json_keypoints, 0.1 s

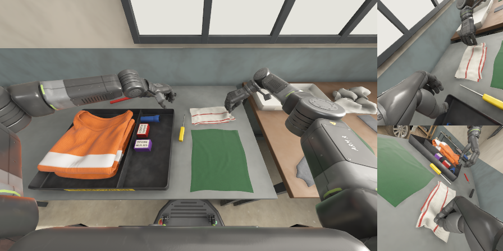R 594 -237 36, -1 5 -100, -10 99 5, 0, tips 14 49 124, 22 49 125, 4 46 124, -13 47 122, -28 49 110. L 552 102 131, 11 -8 -99, -81 57 -14, 30, tips 15 -24 125, 21 -69 125, 4 -69 125, -12 -69 122, -27 -71 109. Base. Head 0 50. Camera 96 0 560, 60 0 -80, 0 -100 0
{"right": {"points": [595.0, -242.6, 155.6, 595.2, -246.6, 35.2, 593.1, -226.7, 36.2], "thumb": [13.7, 48.7, 123.5], "index": [22.0, 48.8, 125.2], "middle": [4.2, 46.0, 124.4], "ring": [-12.7, 47.0, 121.8], "little": [-28.1, 48.6, 109.5]}, "left": {"points": [538.0, 111.9, 250.1, 531.3, 116.3, 127.8, 571.8, 87.8, 134.8], "thumb": [14.9, -24.1, 124.7], "index": [21.2, -69.0, 125.2], "middle": [4.1, -69.3, 125.3], "ring": [-12.3, -69.5, 121.5], "little": [-27.4, -71.4, 109.1]}, "base": [0.0, 0.0, 0.000], "head": [0.002, 0.874]}

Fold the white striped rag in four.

{"right": {"points": [594.6, -238.9, 164.3, 594.6, -244.0, 44.0, 592.5, -224.1, 44.8], "thumb": [14.7, 43.7, 124.5], "index": [21.0, 49.8, 125.2], "middle": [4.2, 50.0, 125.4], "ring": [-12.7, 51.0, 121.8], "little": [-27.1, 51.6, 109.5]}, "left": {"points": [538.0, 111.8, 249.4, 531.1, 116.4, 127.1, 571.9, 87.6, 134.1], "thumb": [14.8, -23.8, 124.7], "index": [21.2, -69.7, 125.9], "middle": [4.0, -69.3, 125.3], "ring": [-12.3, -69.6, 121.5], "little": [-27.3, -71.5, 109.1]}, "base": [-0.1, 0.2, 0.000]}
